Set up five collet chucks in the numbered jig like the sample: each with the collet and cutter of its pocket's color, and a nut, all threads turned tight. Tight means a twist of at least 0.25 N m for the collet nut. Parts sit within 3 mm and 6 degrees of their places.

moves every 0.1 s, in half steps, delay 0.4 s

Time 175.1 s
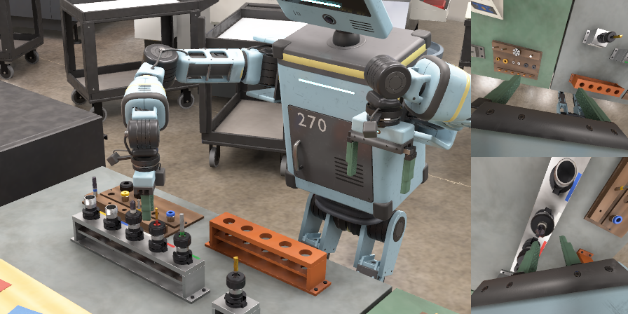C523 R445714662500600500503500600039e447642735 L568655580499600500425499566110e638625603

R507534576500462500500e491508565
R507532574500464500500
R507530574500464500500
R507536576502464500500
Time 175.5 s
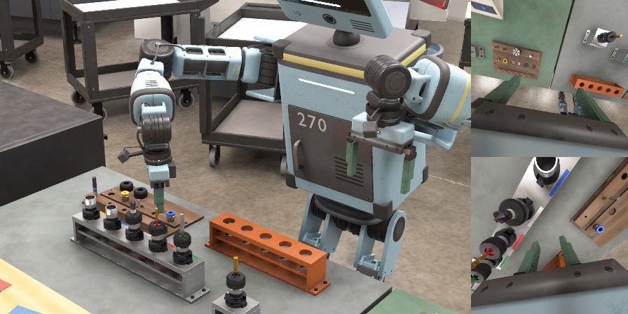C523 R450718676500600499479501598040e444641748 L568655580499600500425499566110e638625603

R505534576502464500500
R505534576500464500500
R506536572500464500500
R507536564500468498500
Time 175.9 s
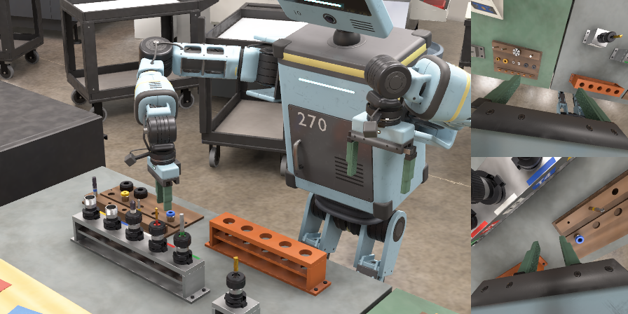C523 R451725692500600499453501588040e442644762 L568655580499600500425499566110e638625604

R506532548500478498500
R503526529500486500500
R502516513
hold
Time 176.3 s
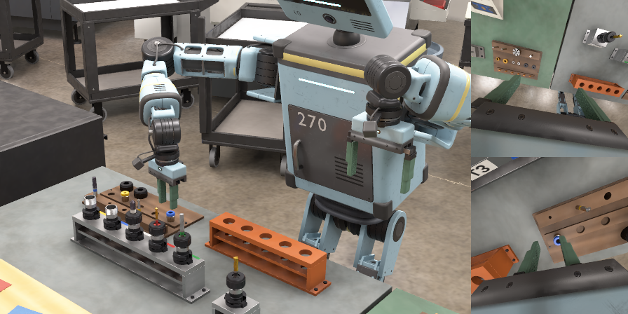C523 R452733708499600499431500573040e443648777 L568655581499600500425499566110e638625604

hold
R498500500
hold
hold
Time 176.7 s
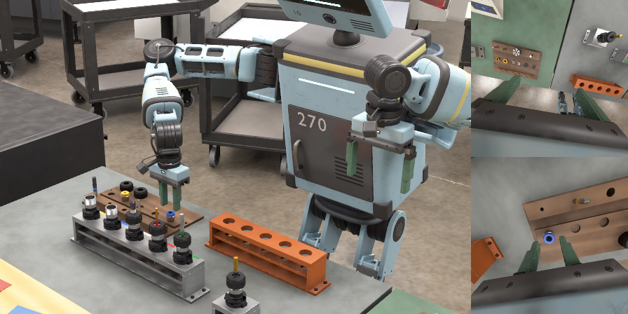C523 R453737713500600499425500566040e444650783 L568655580499600500425499566110e638625604

hold
R500510498
R500520498502498500500
R500524500
R500520500
R500512500
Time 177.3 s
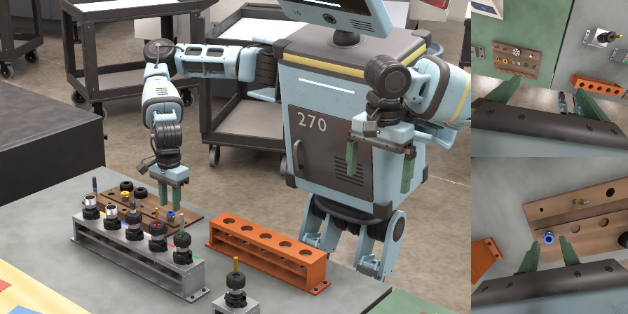C523 R453738713500600499425500566040e444650783 L568655580499600500425500566110e638625604

hold
R500500500
R500500500500500500461
hold
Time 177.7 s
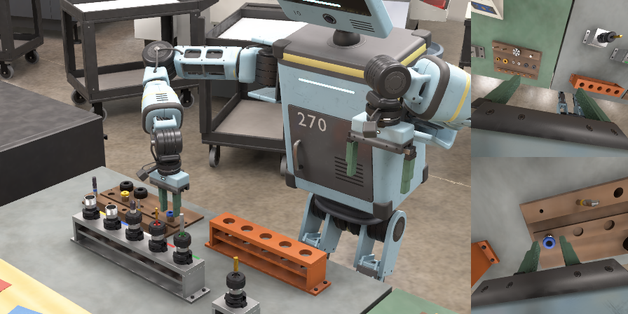C523 R453742713499600500425499566040e444652780 L568655580500600500425500566110e638625604

hold
hold
R500496500
R500484500
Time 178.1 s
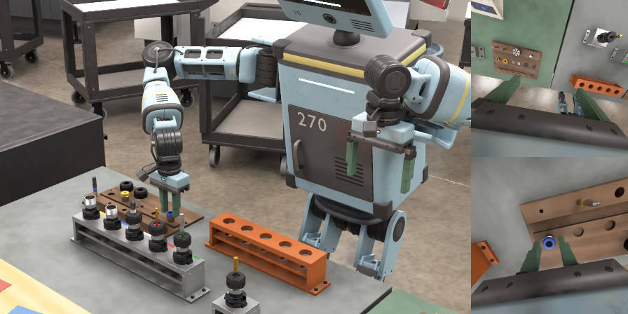C523 R453742713499600500425499566027e444652780 L568655580499600500425500566110e638625604

R498466498
R493442493
R487424483
R473422469
R458428452
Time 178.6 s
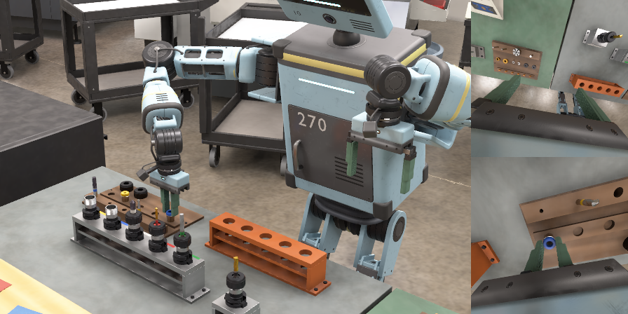C523 R453741713499600500424499566024e444652781 L568655580500600500425500566110e638625604

R446440440
R441450433
R439458430
R437458428500500500500
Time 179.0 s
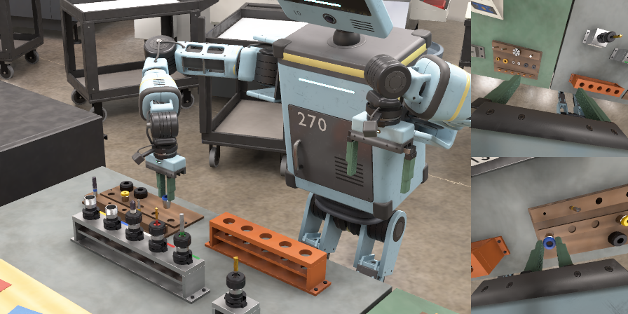C523 R450727709499600500424500566024e444648782 L568655581499600500425500566110e638625604

R437460430e499482427
R439462430e503482425
R441464433e507488426
R448470440e509494428
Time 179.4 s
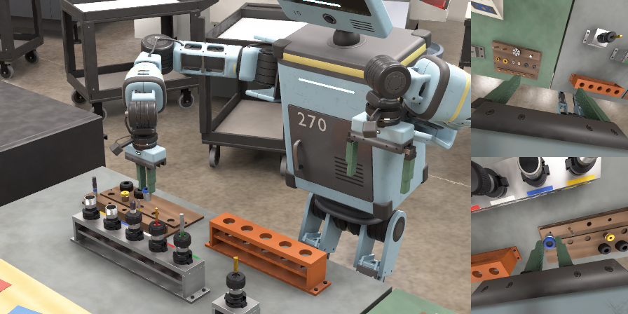C523 R438715696500600500424500566024e443644770 L568655580500600500425500566110e638625604

R461488457
R474500473
R488502488
R496500497
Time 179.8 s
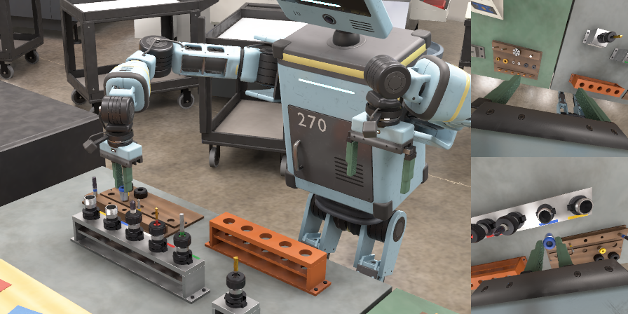C523 R425706681501600500424501565024e443641754 L568654580499600500425500566110e638625604

R500500500
hold
hold
R500514500
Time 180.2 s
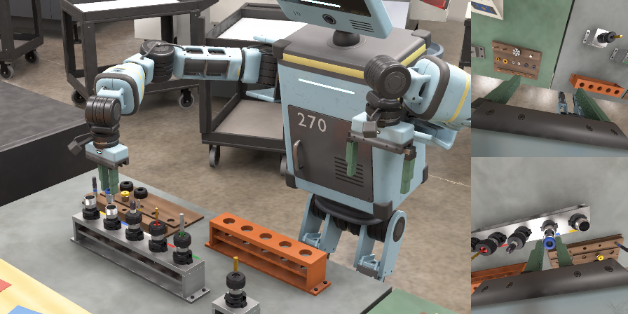C523 R419705674501600500424500565024e445641745 L568655580500600500425500566110e638625603

R502526500
R502536500500502500500
R500538500
R500536502
